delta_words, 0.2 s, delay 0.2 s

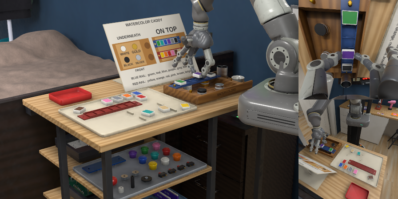R 197 558 1982, -2 100 2, -64 -3 77, 36, tips 0 -31 176, 30 114 165, 0 29 178, -30 113 167. Camera 639, 0 33 95, 100 1 0

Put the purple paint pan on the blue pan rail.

R right 1 down 5 tipaway 0 close 15t500503499m500496499r500506495
